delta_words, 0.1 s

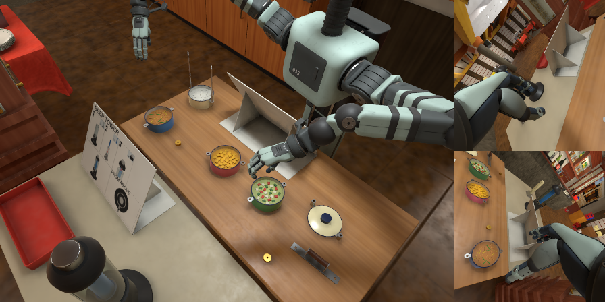R -290 630 1008, 0 100 -1, -1 -1 -100, 81, tips 13 -10 103, 18 89 104, 3 90 105, -11 90 102. L 111 673 485, -24 97 -5, 95 25 19, 36, tips 13 -14 105, 18 -62 106, 3 -63 105, -10 -63 102. Base. Camera 979, 2 77 63, 100 -2 0

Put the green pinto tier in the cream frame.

R right 0 L left 12 down 18 away 14 cw 9 tipleft 3 close 14t501492498i500505499m500502500r500501500
